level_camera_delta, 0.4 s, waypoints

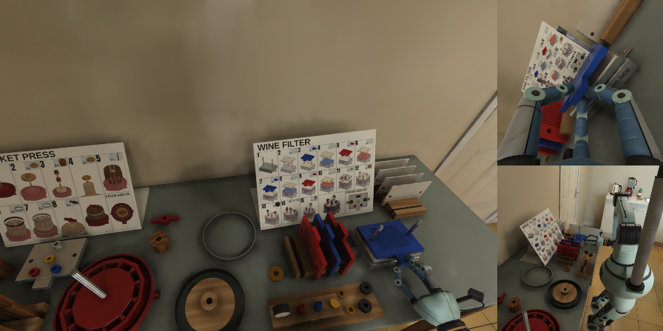R 445 649 282, -16 4 99, 1 100 -4, 16, tips 0 -19 145, 10 10 142, -10 10 143. Base. Head -9 44. Camera 1561, 0 69 72, 100 0 0

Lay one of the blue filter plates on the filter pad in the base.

R505495475501500500497t500500499i499499500m502498500 B500500500
